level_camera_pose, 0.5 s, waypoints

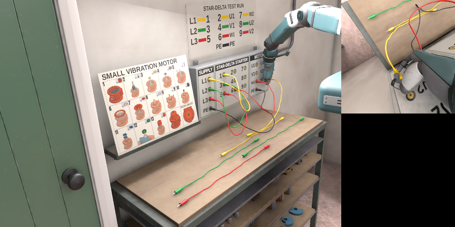R 543 404 1607, 29 63 71, -45 75 -48, 1, tips 18 35 106, 18 57 108, 7 45 63. Camera 1472, -3 33 94, 100 9 0
R636601652529563571455575452001t500500500i500500500m500500500

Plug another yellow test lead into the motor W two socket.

R634601653528563573456576452000t500505498i502492495
